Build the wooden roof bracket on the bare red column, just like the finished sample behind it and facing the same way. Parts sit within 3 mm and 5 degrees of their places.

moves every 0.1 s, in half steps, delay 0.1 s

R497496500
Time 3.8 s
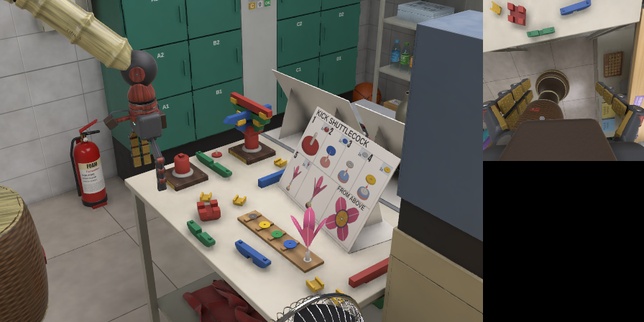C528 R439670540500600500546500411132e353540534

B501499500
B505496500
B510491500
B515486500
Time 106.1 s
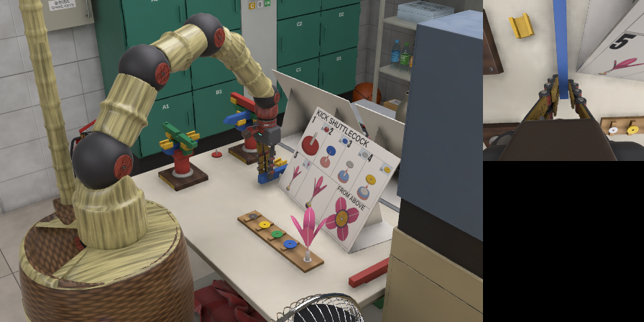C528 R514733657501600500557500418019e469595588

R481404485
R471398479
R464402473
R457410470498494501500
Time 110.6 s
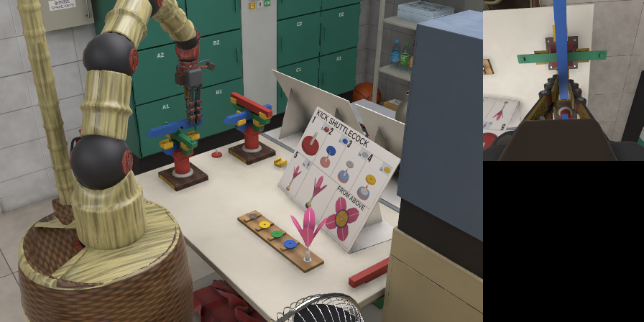C528 R451691679500600500443500582019e433571588

R497506492500498500500
R498506494
R499506496
R500506497
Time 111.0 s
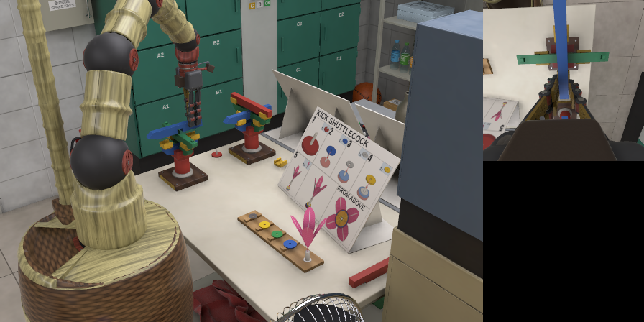C528 R451693679500600500442500582019e433572588

R499506498
R499506498
R499506496
R499506496
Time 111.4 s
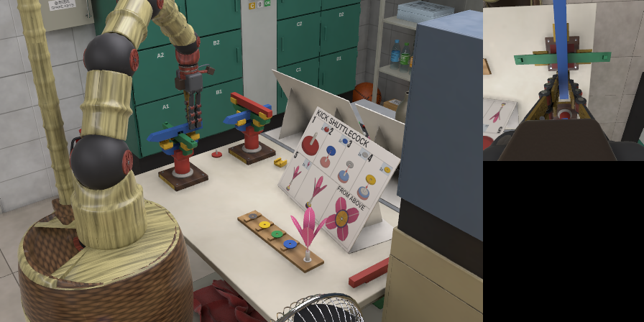C528 R451695679500600500442500582019e434573589

R499506496
R498506497
R499506498
R500506497
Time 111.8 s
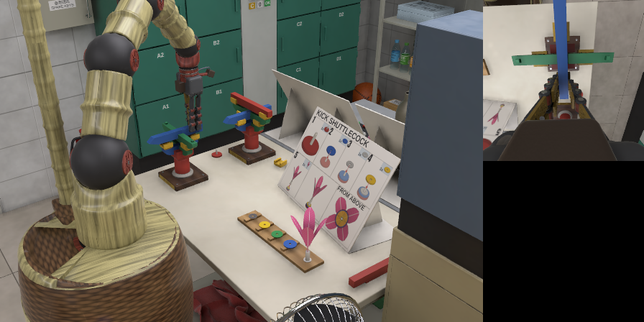C528 R451698679500600500442500582019e434574590

R499506496
R499506496
R499504496
R499502496
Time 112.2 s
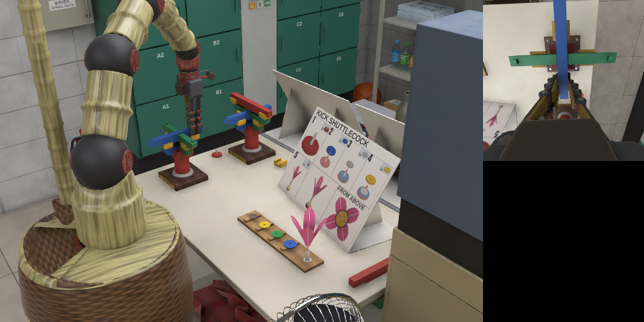C528 R451700679500600500442500582019e434575590

hold
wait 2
R499498496500500500513
hold
hold
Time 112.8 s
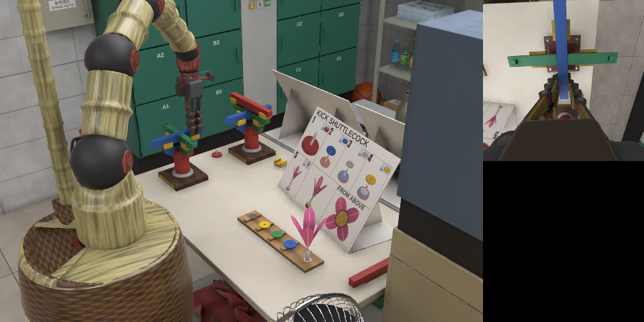C528 R451701679500600500442500582019e434575590

hold
hold
hold
R499494498
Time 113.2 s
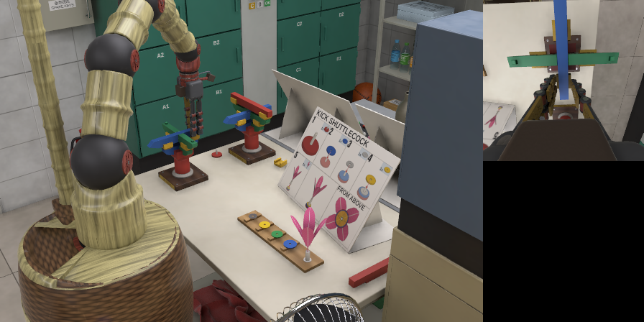C528 R451701679500600500442500582032e434576590

hold
R499492498
R500480497
R500466497
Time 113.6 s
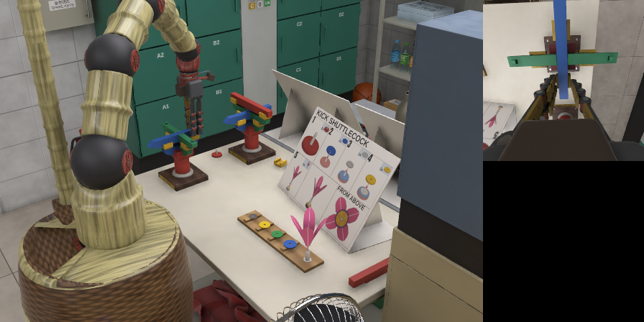C528 R451700679500600500442500582032e434575590

R501456494
R505450491500502500513
R516442485
R530442480500504500500
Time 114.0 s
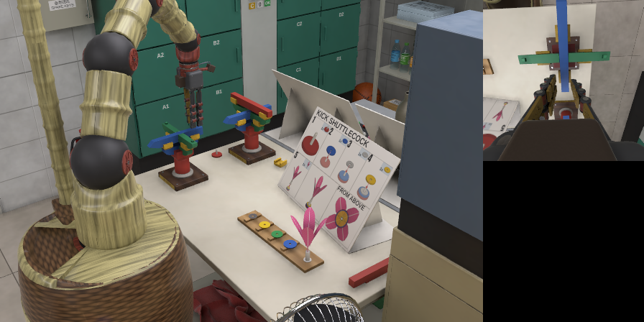C528 R452691678500600500443500582032e434571587

R546450467500510500500
R558458458499518498500
R571466448499526498500
R580470443500532500500
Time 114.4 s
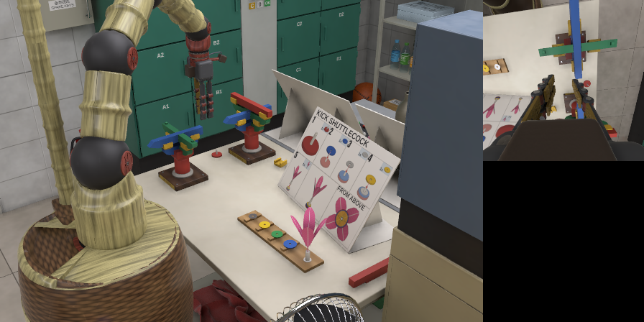C528 R463681671500600500451500587043e437565580

R585476440500542500500
R586476438500550500500
R585478440497554500500
R585480440497558500500
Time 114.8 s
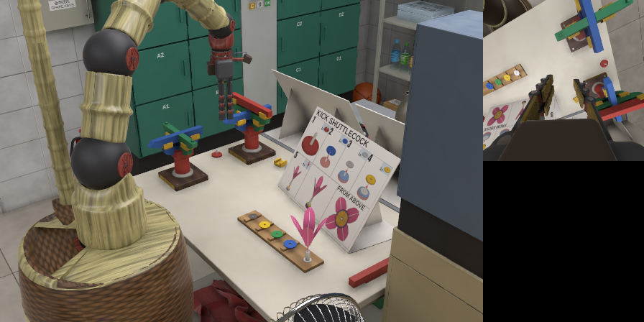C528 R482677658499600501483499599045e444559572

R583482441499562498500
R583480441499562498500
R580478440499562498500
R580480440499562498500
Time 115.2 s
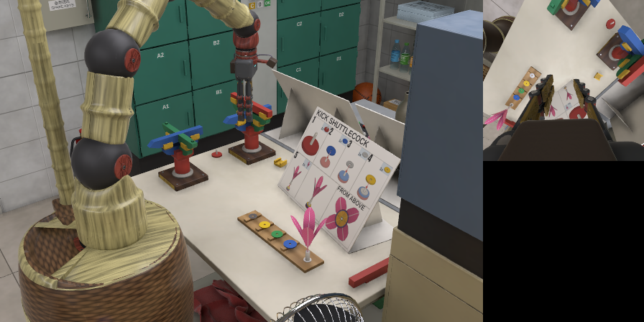C528 R500673645499600500529500596045e451557565

R583480441499562498500
R583480441499562498500
R582480442499562498500
R582482442499562498500
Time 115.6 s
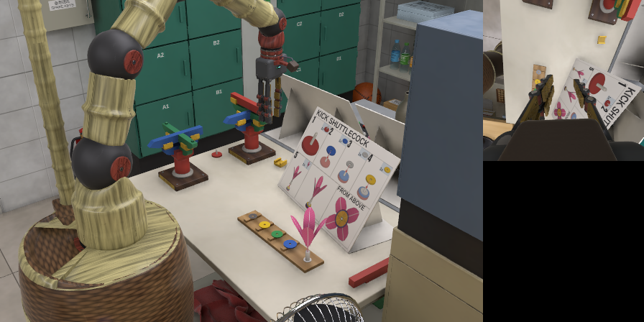C528 R519669633500600501570500572045e458555558

R582482442499562498500
R582480442500562500500
R583480441500562500500
R582480439499562498500
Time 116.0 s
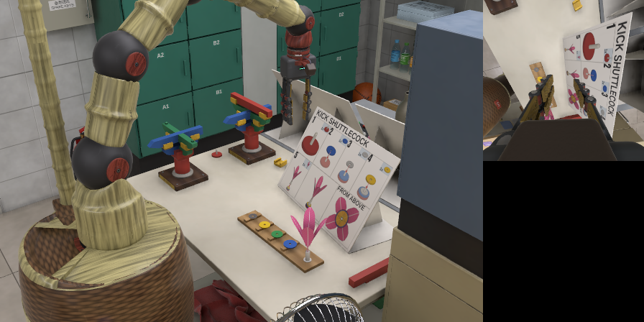C528 R537666620499600501595500531045e465556554

R583480441499562498500
R582480442499562498500
R582482442499562498500
R580480440499562498500
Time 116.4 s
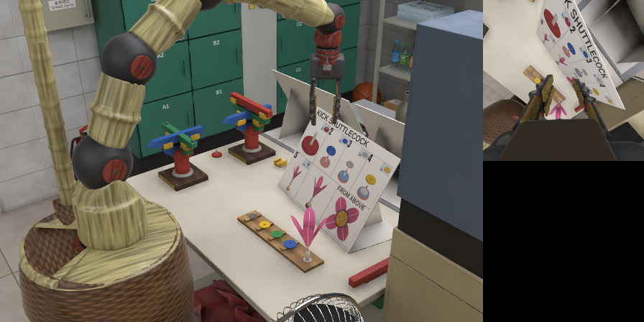C528 R555662608500600500599500484045e474558549

R582482439500564500500
R583480441500564500500
R583482441499562498500
R582482442499562498500
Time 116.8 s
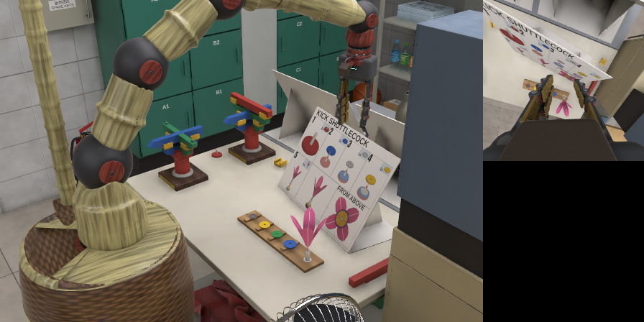C528 R574659595499600500580501440045e484562545

R580482440499562498500
R580484440499562498500
R579492442499562498500
R578502444499562498500
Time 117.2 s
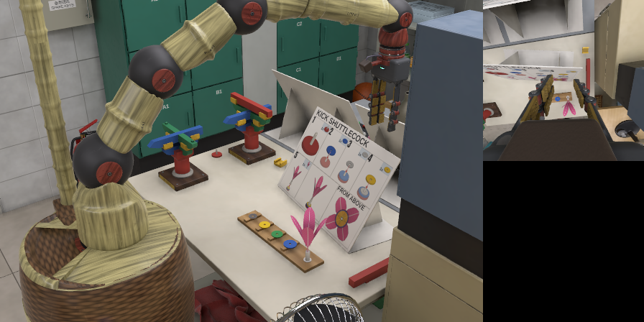C528 R592656583499600500544500410045e495569542

R574518448499562498500
R565536453500562497500
R554556458500562497500
R546568465500562497500
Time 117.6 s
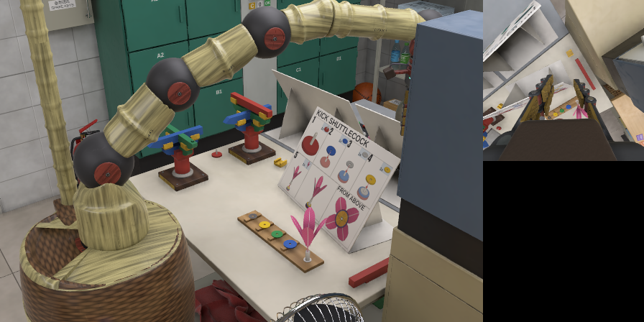C528 R608662572500600500497500400045e507582539

R536582475499562498500
R525592480500562500500
R517598487502560499500
R513600487500558497500
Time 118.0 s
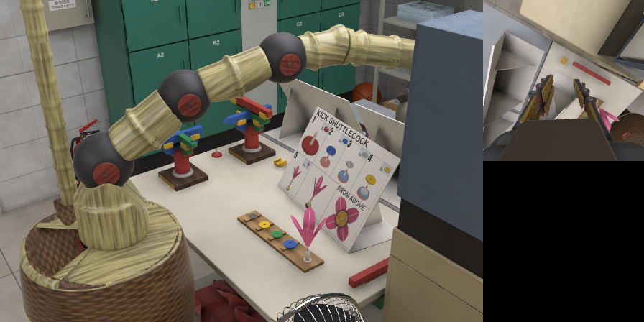C528 R616681566499600500452500412045e515595537

R508602491499554498500
R505604494499548498500
R502606496500540497500
R500602497500532497500
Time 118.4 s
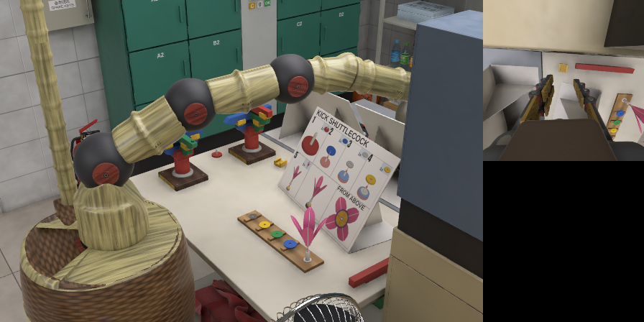C528 R619703564499600500422499438045e520607537

R497594500500522497500
R497584500500516497500
R496566501502510499500
R494548499
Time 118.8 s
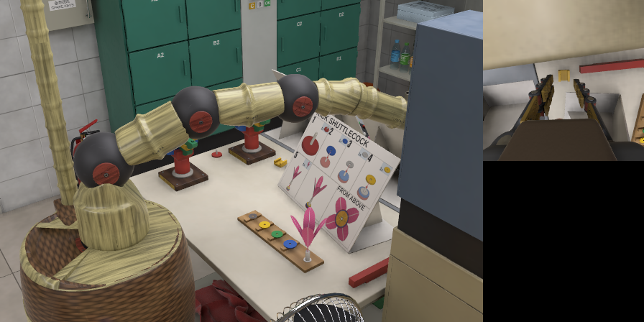C528 R620724564500600500413500451045e523619537

R494528499
R494516499499500498500
R496506501
hold
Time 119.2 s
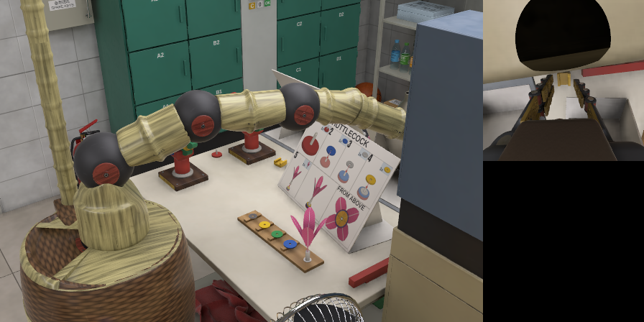C528 R619730564500600500412500452045e523624537

R497496500
hold
hold
R494516499
R493534498500500500497
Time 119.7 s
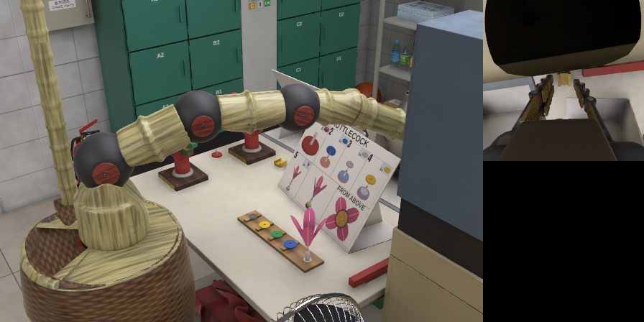C528 R620731564500600500412500452045e523625537

R493542498
R497530500
R496514501
hold
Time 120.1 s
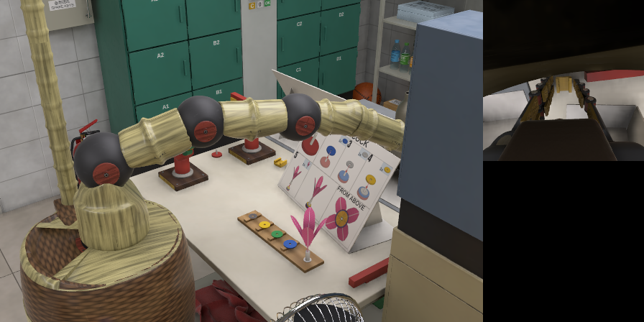C528 R619740564500600500412499452043e524631538

R494494499
R494496499500500500483
hold
hold
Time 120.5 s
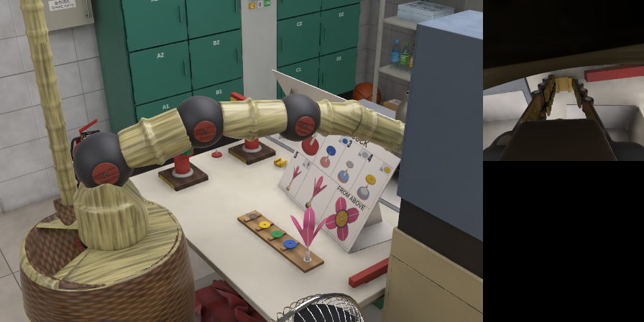C528 R619740564500600500412500452036e524631538

hold
hold
hold
hold
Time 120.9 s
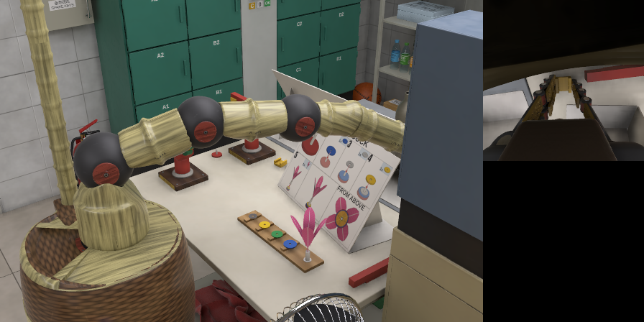C528 R619740564500600500412500452033e524631538

hold
R496482498
R496466498
R494444499
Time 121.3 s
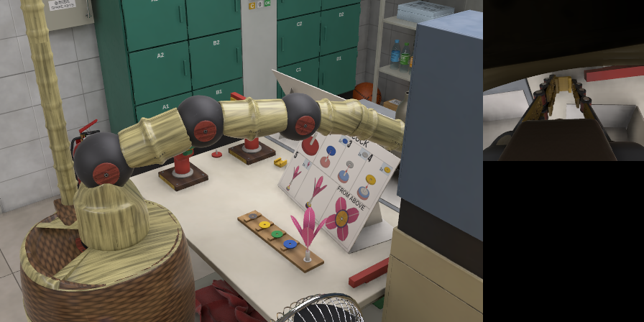C528 R619738564500600500412500452033e524631538

R492432499
R496412501
R494398502
R492388503500498500500
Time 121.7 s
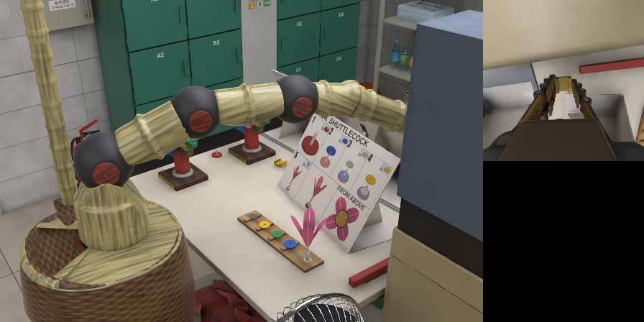C528 R619722564500600500412500452033e522620537

R490388503
R488388504
R486388505
R482388506500498503500
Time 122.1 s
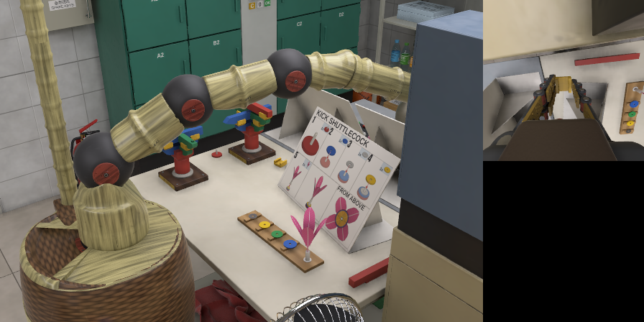C528 R617698565501600500413501451033e518604536

R477390510
R471392515
R463396518500498500500
R454404523
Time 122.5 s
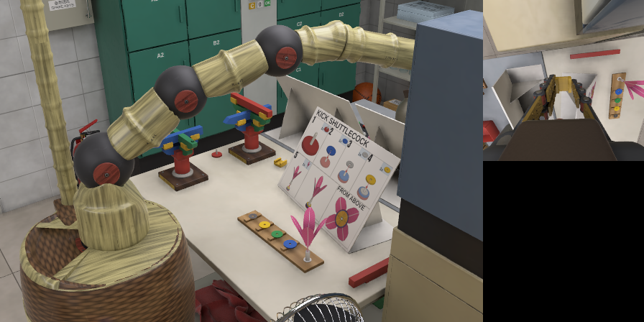C528 R613676567500600500413500451033e513591536

R444416528
R432438533500498503500
R422456540
R413476544498498501500
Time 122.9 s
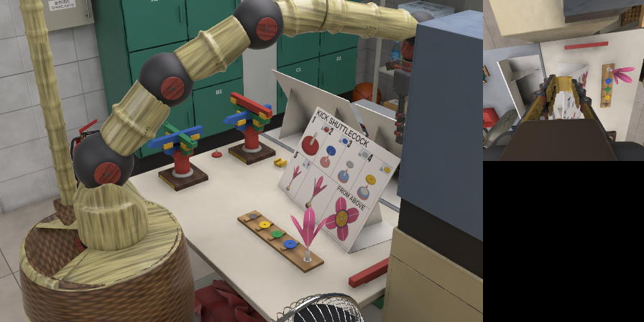C528 R600660574500600500414500449033e503576538

R407490547
R403502547501498502500
R403510547501498502500
R403514547
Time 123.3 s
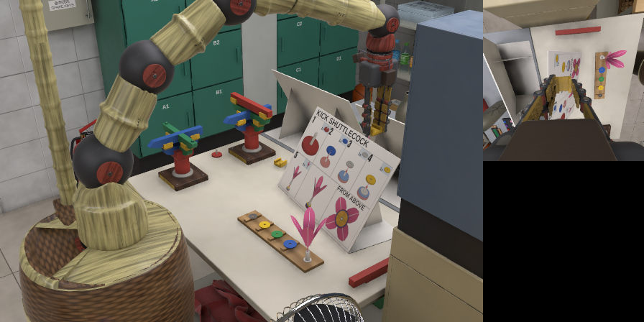C528 R580659585501600500415500448033e489564540

R404514549501498502500
R405514548
R404514546501498502500
R403514545
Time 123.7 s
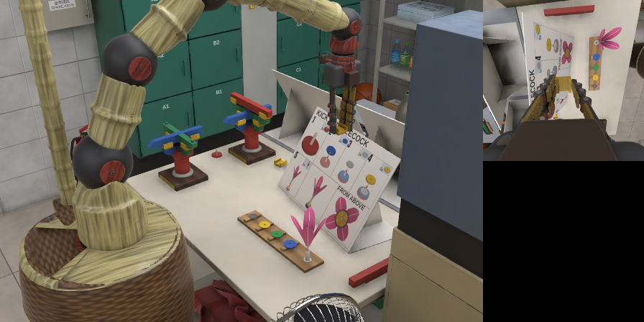C528 R559663596501600500415500447033e476557543

R403514545
R404514546501498502500
R405514548
R404514546500498503500
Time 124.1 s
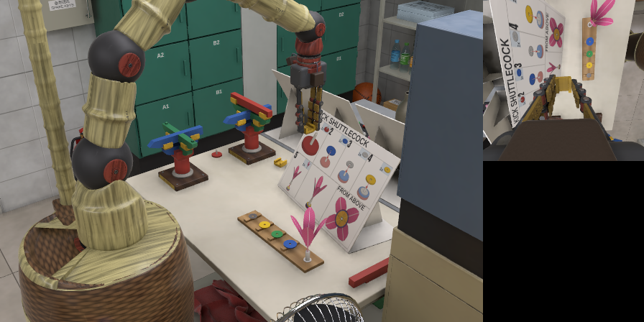C528 R538667607501600500416501446033e466553546

R404514546
R404512546501498502500
R404514546
R404514546501498502500
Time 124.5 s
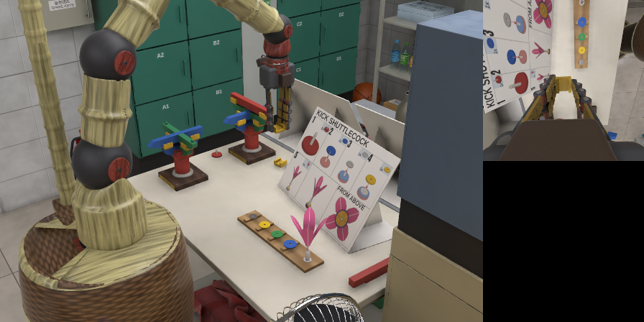C528 R517671618500600499417500445033e457551549

R404514546
R404514546501498502500
R404514546
R405514548
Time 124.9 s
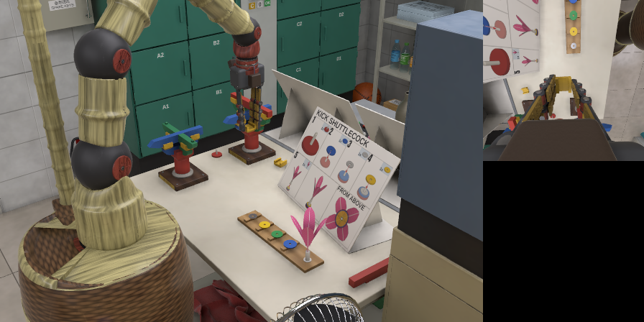C528 R496675629500600499417500444033e449550553

R404514546501498502500
R404516546
R406516545
R410518544
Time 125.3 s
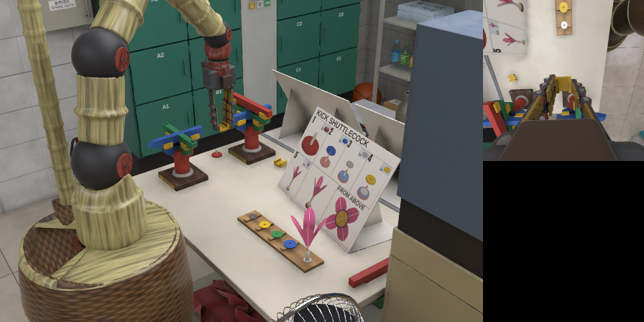C528 R475679640500600499418500443033e441552559

R416520542501498502500
R429526535
R441528528
R456526519
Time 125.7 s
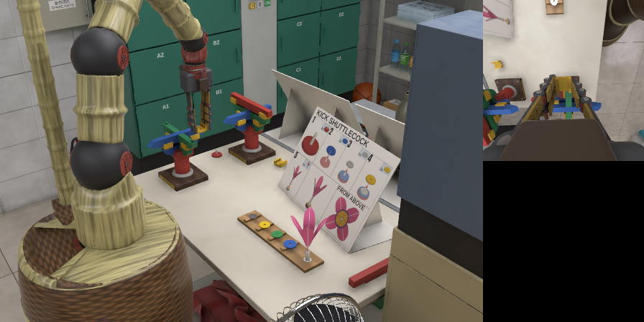C528 R458685649500600499418500442033e435555566

R471522512
R485516504
R494512499
R499506498
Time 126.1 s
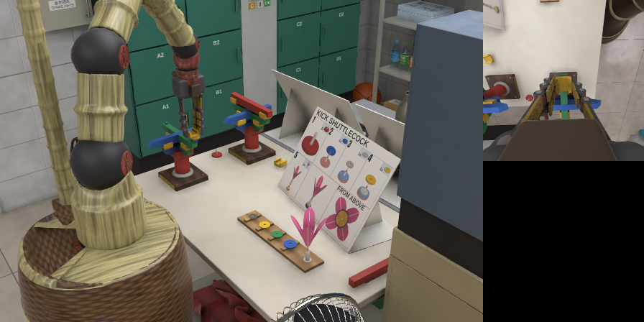C528 R453690652500600499418499442033e433558570

R499500498502500499500
hold
R499496496
hold
